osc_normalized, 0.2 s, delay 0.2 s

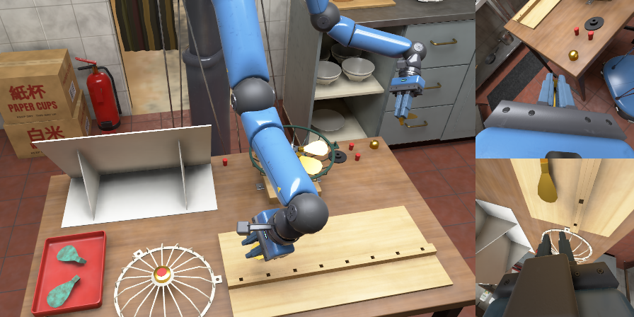R 339 -582 107, -53 4 -85, 65 -62 -44, 19. L 524 130 78, 11 -81 -57, -85 22 -48, 11. Base. Camera 594 -1112 901, -35 66 -67, 88 47 -1

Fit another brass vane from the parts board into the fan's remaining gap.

[0.052, 0.119, -0.092, 0.004, 0.017, -0.072, 0.60, 0.000, 0.000, 0.000, 0.000, 0.000, 0.000, 0.99, 0.000, 0.000, 0.000]
